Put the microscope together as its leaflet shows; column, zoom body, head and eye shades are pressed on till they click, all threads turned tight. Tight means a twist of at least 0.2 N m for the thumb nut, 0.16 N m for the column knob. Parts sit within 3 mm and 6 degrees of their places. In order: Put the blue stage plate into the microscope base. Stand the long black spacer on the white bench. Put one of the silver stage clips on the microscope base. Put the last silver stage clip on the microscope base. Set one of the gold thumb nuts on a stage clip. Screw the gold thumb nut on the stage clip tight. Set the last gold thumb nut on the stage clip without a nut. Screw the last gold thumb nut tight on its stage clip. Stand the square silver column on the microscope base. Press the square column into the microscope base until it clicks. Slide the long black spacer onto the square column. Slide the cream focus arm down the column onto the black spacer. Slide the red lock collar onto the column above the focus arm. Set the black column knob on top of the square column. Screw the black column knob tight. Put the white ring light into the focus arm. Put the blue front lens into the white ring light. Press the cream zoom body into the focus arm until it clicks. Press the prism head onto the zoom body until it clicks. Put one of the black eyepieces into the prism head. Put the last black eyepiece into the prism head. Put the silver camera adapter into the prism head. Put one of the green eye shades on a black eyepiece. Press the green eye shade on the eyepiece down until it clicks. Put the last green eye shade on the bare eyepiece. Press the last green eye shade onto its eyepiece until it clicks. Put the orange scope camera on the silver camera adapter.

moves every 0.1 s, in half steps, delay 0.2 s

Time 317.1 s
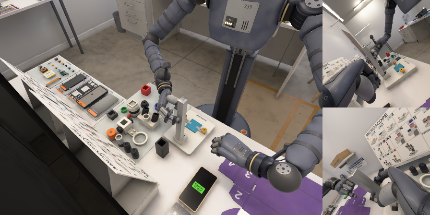C549 R508646362569522431429500429021t512527624i524562625m507563624r490543556l478542551e478638493 L539653333468587538557550435000t521456580i518453624m506456574r490460566l478461560e625612348

hold
R502494501510500494500t507527491i498487495m499487495e473474482
R502490501519500491500t507529490i498486495
Rt507531489i498484494m499485494
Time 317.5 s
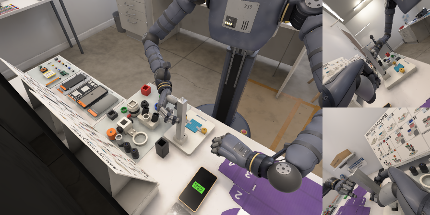C549 R508646362569522431429500429021t513527624i523562625m507563624r490543556l478542551e478638493 L539653333468587538557550435000t521456580i518453624m506456574r490460566l478461560e625612348

R502498504505500499500
hold
hold
R503500502
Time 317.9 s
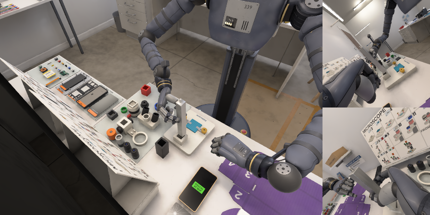C549 R507645362570526433429509430020t514527624i523562625m507562625r490543556l478542551e474633491 L539653333468587538557550435000t521456580i518453624m506456574r490460566l478461560e625612348

hold
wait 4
R505498503
hold
hold
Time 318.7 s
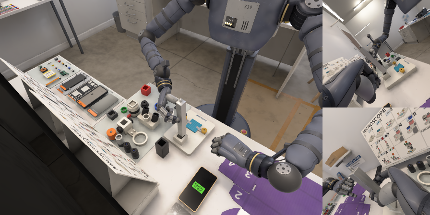C549 R508644362570526433429509430020t514527624i523562625m507562625r490543556l478542551e474633491 L539653333468587538557550435000t521456580i518453624m506456574r490460566l478461560e625612348

hold
R502500504494496506500
R502500504489494510500
R500502504490494508500
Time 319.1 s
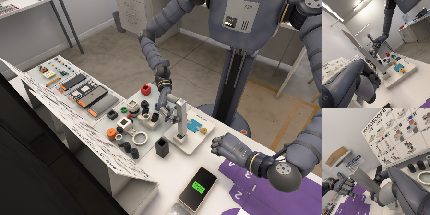C549 R508644362570526433429508430020t514527624i523562625m507562625r490543556l478542551e474633491 L539653333468587538557550435000t521456580i518453624m506456574r490460566l478461560e625612348

hold
R502498504500500500500
hold
hold
